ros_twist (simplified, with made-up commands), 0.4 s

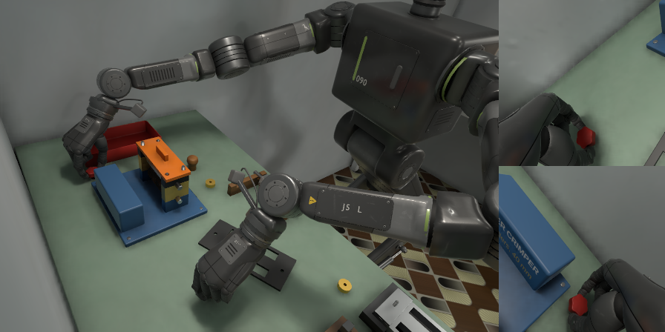R 718 -215 22, 0 0 -100, 86 50 0, 15, tips 15 25 125, 15 66 126, 7 45 62, -10 43 56, -22 42 50. L 565 194 21, 1 -1 -100, -98 -18 -1, 15, tips 15 -26 124, 15 -67 125, 6 -45 63, -11 -43 56, -22 -41 51. Base. Camera 725 467 544, -45 -66 -60, -87 47 14

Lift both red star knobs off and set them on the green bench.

right_twist: {linear: {x: 0.000, y: 0.001, z: 0.004}, angular: {x: 0.00, y: 0.00, z: 0.00}}
right_gripper: {position: 0.014}
right_thumb: {thumb_x: -0.002, thumb_y: -0.038, thumb_z: 0.008}
right_index: {index_x: -0.005, index_y: 0.035, index_z: 0.010}
right_middle: {middle_x: 0.000, middle_y: 0.000, middle_z: 0.000}
right_ring: {ring_x: 0.000, ring_y: 0.000, ring_z: 0.000}
right_little: {little_x: 0.000, little_y: 0.000, little_z: 0.000}
left_twist: {linear: {x: 0.000, y: -0.001, z: 0.003}, angular: {x: 0.00, y: 0.00, z: 0.00}}
left_gripper: {position: 0.014}
left_thumb: {thumb_x: -0.003, thumb_y: 0.026, thumb_z: 0.004}
left_index: {index_x: -0.006, index_y: -0.027, index_z: 0.006}
left_middle: {middle_x: 0.000, middle_y: 0.000, middle_z: 0.000}
left_ring: {ring_x: 0.000, ring_y: 0.000, ring_z: 0.000}
left_little: {little_x: 0.000, little_y: 0.000, little_z: 0.000}
cmd_vel: {linear: {x: 0.000, y: 0.000}, angular: {z: 0.000}}
